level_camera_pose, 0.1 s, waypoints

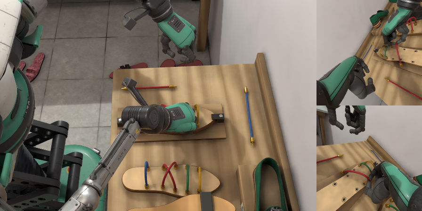R 22 881 496, -2 99 12, 89 -4 45, 0, tips 18 36 106, 19 51 108, 6 45 63, -10 43 56, -22 42 51. L 29 822 674, 0 100 0, -84 1 55, 7, tips 18 -31 106, 18 -63 107, 6 -43 74, -10 -40 66, -22 -39 59. Base. Camera 1813, -3 84 54, 100 3 0
R505720374498599512589496545000t500500500i500500500m500500500r500500500l500500500 L507706418500600500416501555007t500500500i500500500m500500500r500500500l500500500 B500500500

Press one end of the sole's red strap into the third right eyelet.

R506721374499599511589496545000t500508496i502492495 L507705419500600500416501555008l501500499
